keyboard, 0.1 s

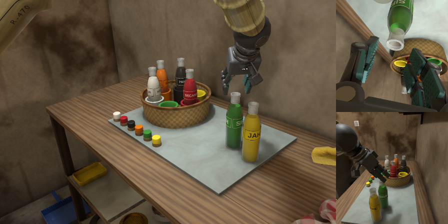R 184 348 846, -1 82 57, -100 0 -1, 54. Camera 581, -3 45 89, 100 6 0

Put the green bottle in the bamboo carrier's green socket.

> f7 w3
